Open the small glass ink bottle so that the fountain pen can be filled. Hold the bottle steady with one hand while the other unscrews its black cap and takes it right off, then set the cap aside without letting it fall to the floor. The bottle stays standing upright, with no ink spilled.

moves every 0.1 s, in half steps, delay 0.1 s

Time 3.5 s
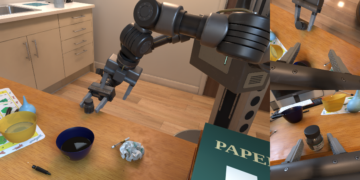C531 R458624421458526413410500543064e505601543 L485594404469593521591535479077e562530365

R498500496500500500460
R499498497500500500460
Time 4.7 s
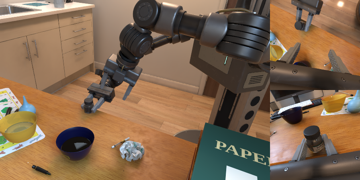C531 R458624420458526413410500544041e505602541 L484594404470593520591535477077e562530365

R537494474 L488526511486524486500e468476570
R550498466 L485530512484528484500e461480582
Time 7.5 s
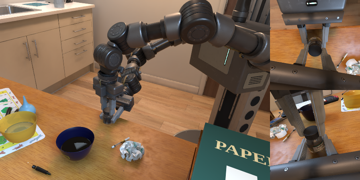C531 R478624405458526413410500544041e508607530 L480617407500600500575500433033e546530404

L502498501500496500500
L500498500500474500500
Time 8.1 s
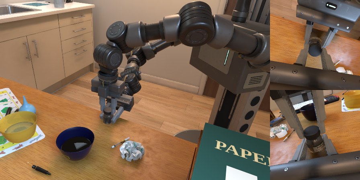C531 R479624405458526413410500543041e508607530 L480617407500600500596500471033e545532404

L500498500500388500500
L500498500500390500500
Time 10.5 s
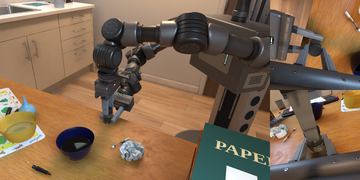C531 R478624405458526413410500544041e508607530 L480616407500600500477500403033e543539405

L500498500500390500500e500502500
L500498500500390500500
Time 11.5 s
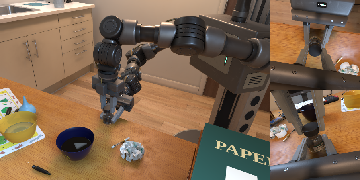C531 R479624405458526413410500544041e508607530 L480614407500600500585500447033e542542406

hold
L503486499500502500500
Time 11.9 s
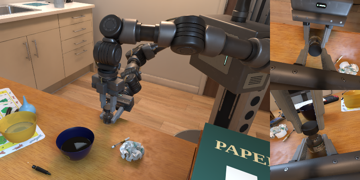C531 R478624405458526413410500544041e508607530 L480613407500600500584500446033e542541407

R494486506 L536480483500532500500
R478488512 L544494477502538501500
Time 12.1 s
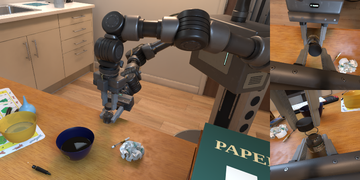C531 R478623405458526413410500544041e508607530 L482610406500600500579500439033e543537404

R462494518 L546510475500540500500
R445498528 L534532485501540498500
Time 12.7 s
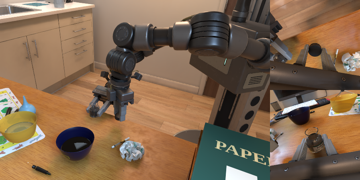C531 R463623413458526413410500544041e505603535 L491619402500600500548500412033e549535386

R462504520 L500538500500516500500
R478508512 L500528500
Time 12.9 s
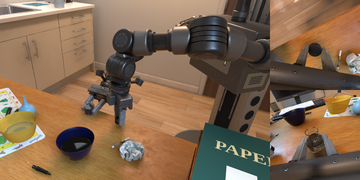C531 R458623415458526413410500544041e505602537 L491624402500600500541500409033e549537385

R488508507 L501518498
L500508500
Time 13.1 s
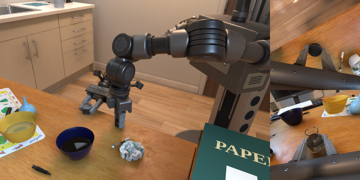C531 R456624416458526413410500544041e504601537 L491627402500600500539500408033e548539385

L500502500
hold
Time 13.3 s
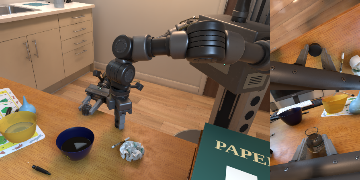C531 R456624416458526413410500544041e505601537 L491627401500600500540500408033e548540385

R500500500
hold
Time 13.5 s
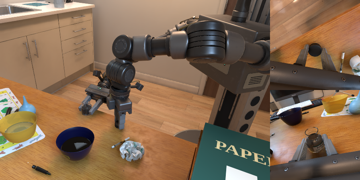C531 R456624417458526413410500544041e505601537 L491627402500600500540500408033e548540385

R500500500500500500523 L500498500500500500520
hold
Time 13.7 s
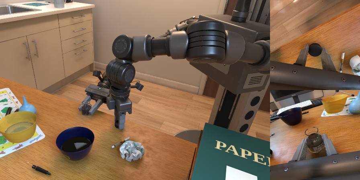C531 R456624417458526413410500544041e505602537 L491627402500600500540500408033e548540385

hold
hold
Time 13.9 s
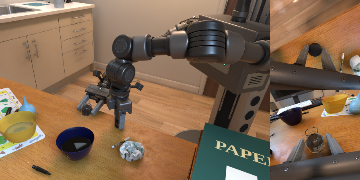C531 R456624417458526413410500544064e505602537 L491627402500600500540500408040e548540385

hold
hold
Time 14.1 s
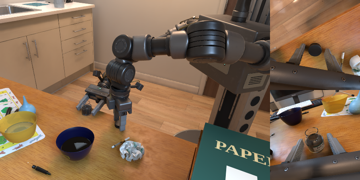C531 R456624417458526413410500544064e505602537 L491627402500600500540500408053e548540385

R502500504500500500507 L500492500
R505498511503500499500 L500480500
R512494522507500497500 L500462500498504506500
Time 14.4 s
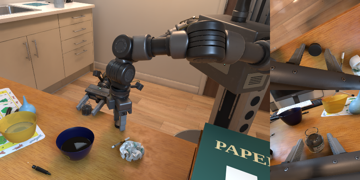C531 R456624417458526413410500544064e505602537 L491627402500600500540500408053e548540385

R518488534511498495500 L500442500496508517503
R524480547514498493500e485462548 L503428499494512523500
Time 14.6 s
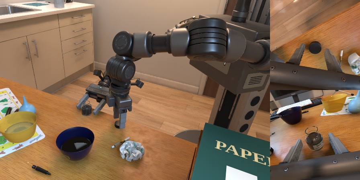C531 R457624419458528414410500544071e504601539 L491623402499600500539500408053e549537384

R528472555517500492500e483452551 L509426501494512527500
R531468562520500492500 L519428503493514529500
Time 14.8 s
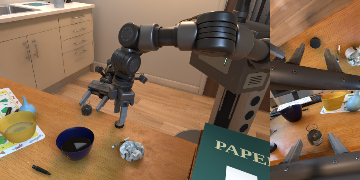C531 R459622423459533415410500543071e503597544 L491616401491600498535501406054e553532380

R531464562521500490500 L533434505494514530500
R527462557519500489500 L540442505494514530500
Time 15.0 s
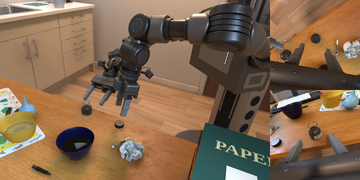C531 R462619430460540418410500543071e501592550 L493609402480598496530502405056e558527374

R522464546518500491500 L543452505495512525500
R517472536514500493500 L538464504495510521500
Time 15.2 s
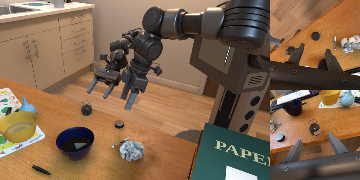C531 R464616435461545420410500544071e500586554 L496604402472596495526503404056e564523368

R510480524511500495500 L528476505496508514500
R505490513 L515488503497504508500e517484492
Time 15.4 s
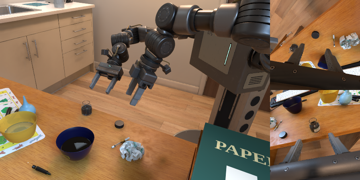C531 R467612440462552423410500544071e499581556 L501598403461592495521503402056e569520364

hold
hold
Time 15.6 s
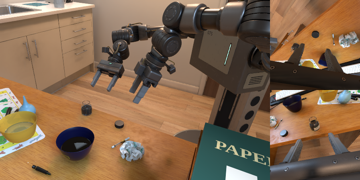C531 R468610441463554425410499544071e498579556 L503597403458591494519503402056e571519363

hold
hold
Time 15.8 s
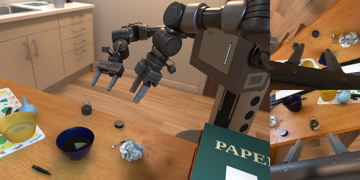C531 R468610442463554425410500544071e498579556 L503596403458590494519503402056e571518363

hold
hold
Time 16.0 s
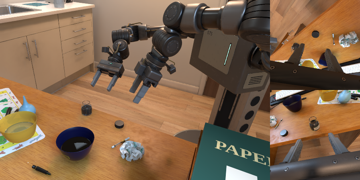C531 R468610441463554425410500544071e498579556 L503597403458591494519503402056e571518363

hold
hold
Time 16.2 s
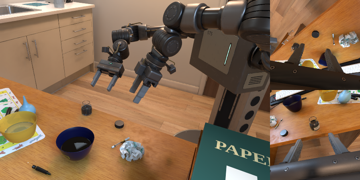C531 R468610441463554425410500544071e498579556 L503597403458591494519503402056e571518363

hold
hold
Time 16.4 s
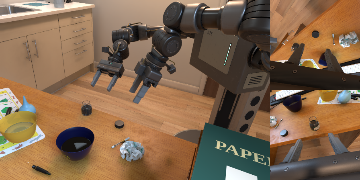C531 R468610441463554425410500544071e498579556 L503597403458591494519503402056e571518363

hold
hold
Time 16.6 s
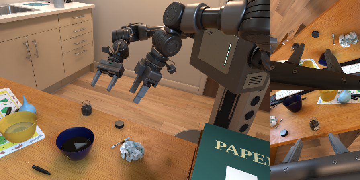C531 R468610441463554425410500544071e498579556 L503597403458591494519503402056e571518363

done
